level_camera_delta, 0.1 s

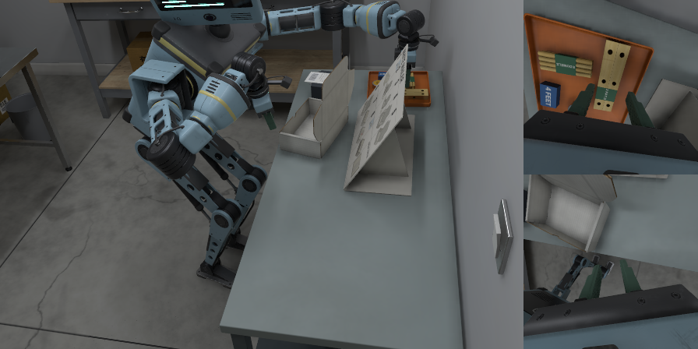R -61 849 1305, 20 96 20, 15 17 -97, 33. L 413 958 1661, 0 100 -1, -18 -1 -98, 57. Base. Camera 1832, -6 62 78, 99 10 0

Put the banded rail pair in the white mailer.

R500500500 L500529501500500500500 B500500500
